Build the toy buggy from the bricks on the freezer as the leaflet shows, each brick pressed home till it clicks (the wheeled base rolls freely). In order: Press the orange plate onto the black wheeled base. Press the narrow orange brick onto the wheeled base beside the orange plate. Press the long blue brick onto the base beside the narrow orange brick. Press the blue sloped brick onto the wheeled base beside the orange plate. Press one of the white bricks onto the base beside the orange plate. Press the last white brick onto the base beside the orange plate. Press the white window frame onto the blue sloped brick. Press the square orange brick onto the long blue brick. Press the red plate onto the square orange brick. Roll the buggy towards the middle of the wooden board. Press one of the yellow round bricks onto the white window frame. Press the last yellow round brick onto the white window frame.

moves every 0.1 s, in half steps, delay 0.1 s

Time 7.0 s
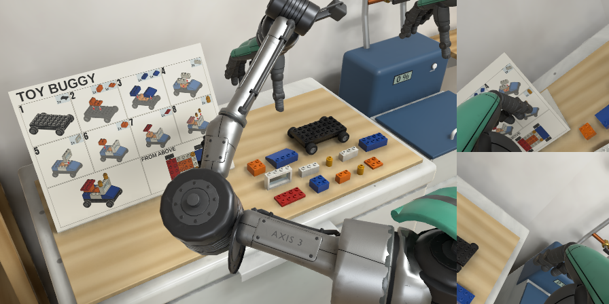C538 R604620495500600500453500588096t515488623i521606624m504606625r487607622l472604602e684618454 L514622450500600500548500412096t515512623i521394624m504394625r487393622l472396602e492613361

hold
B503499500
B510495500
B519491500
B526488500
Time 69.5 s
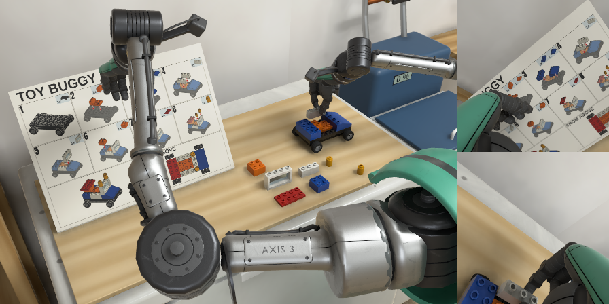C538 R556671511506599509463494593002t517535624i518559626m506545563r490543556l478541551e647633474 L458622437500600500548499412096t515512623i521394624m504394625r487393622l472396602e485615344

R500506500
R500508500
hold
R498502498
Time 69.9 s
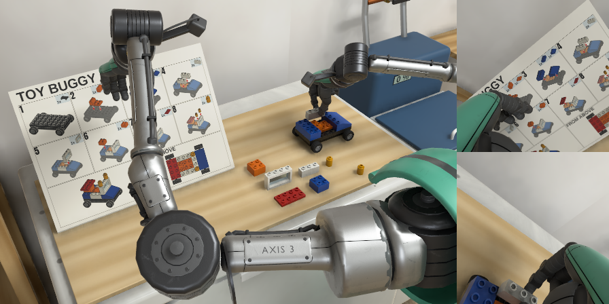C538 R556672511506599510465492593002t517535624i518559626m506545563r490543556l478541551e646633474 L458622438500600500548499412096t515512623i521394624m504394625r487393622l472396602e485615344

hold
R500504498
R500506500
R502510502497500507500
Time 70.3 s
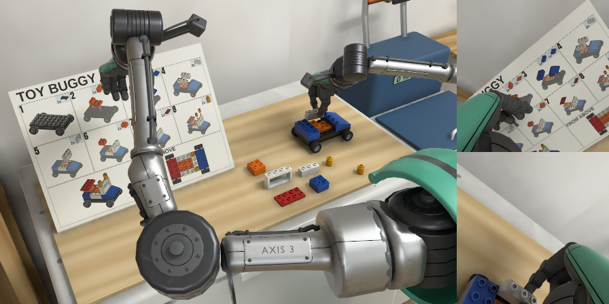C538 R555673511506599510465493593002t518535624i518559626m506545563r490543556l478541551e646634474 L458622437500600500548500412096t515512623i521394624m504394625r487393622l472396602e485615344

R504514501492500512500e523506501
R506514501492500512500
R506512499
R504510499
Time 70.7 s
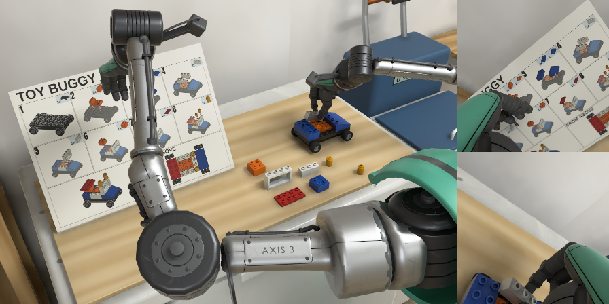C538 R556675511498600506465493594002t518535624i518559626m506545563r490543556l478541551e650635474 L458622437500600500548500412096t515512623i521394624m504394625r487393622l472396602e485615344

R502512500
R500512498t504523491
R502514500
R502516500
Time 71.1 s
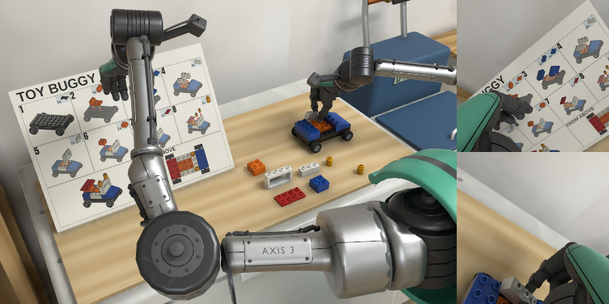C538 R556675511498600507465493594002t518535624i518559626m506545563r490543556l478541551e650635474 L458622437500600500548500412096t515512623i521394624m504394625r487393622l472396602e485615344

hold
hold
R502510500
R502504500
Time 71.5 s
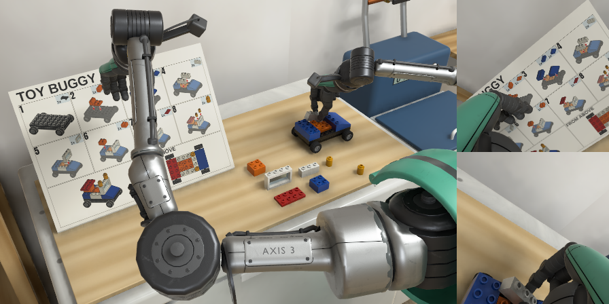C538 R556675511498600507465493594002t518535624i518560626m506545563r490543556l478541551e650635474 L458622437500600500548500412096t515512623i521394624m504394625r487393622l472396602e485615344

R502500500
R500494498501500496500
R495482497511492475500
R491474494519484457500
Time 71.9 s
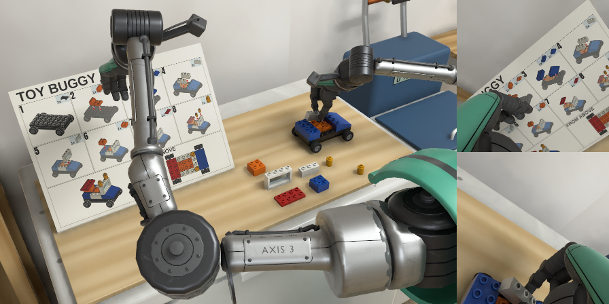C538 R556674511505599509463493593002t518535624i518559626m506545563r490543556l478541551e648634474 L459622438500600500548499412096t515512623i521394624m504394625r487393622l472396602e485615344

R493478495517488466500
hold
hold
hold
